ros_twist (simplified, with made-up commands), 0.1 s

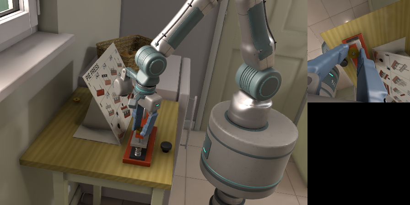R 439 212 144, 8 -5 -100, 80 -59 10, 28. Base. Camera 348 1070 710, 5 -88 -47, -99 -11 11

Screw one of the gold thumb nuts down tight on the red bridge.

twist: {linear: {x: 0.000, y: 0.000, z: 0.000}, angular: {x: 0.00, y: 0.00, z: 0.00}}
gripper: {position: 0.046}
cmd_vel: {linear: {x: 0.000, y: 0.000}, angular: {z: 0.00}}
